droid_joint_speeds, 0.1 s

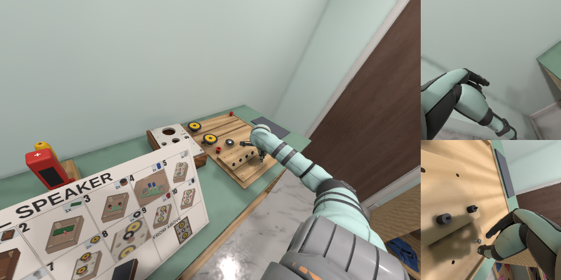R joints -2 68 19 96 70 -122 103, 338 -666 42, -33 -9 -94, 26 -97 0, 9, tips 12 24 105, 13 54 106, 5 37 62. L joints 57 127 -36 114 113 -59 53, 480 452 317, 13 3 -99, -97 -20 -14, 61, tips 13 11 103, 13 -89 104, 5 -37 63. Torso joints 162. Base. Head -43 29. Camera 182 -62 527, 51 -60 -62, -66 -73 16

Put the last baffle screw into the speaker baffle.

[0.01, -0.04, -0.06, -0.03, -0.09, 0.09, -0.02, 0.89, 0.000, 0.000, 0.000, 0.000, 0.000, 0.000, 0.000, 0.000, 0.000, 0.00, 0.00, 0.00, 0.00, 0.00, 0.00, 0.00, 0.24, 0.000, 0.000, 0.000, 0.000, 0.000, 0.000, 0.000, 0.000, 0.000, 0.000, 0.000, 0.000, 0.00, 0.00, 0.00]
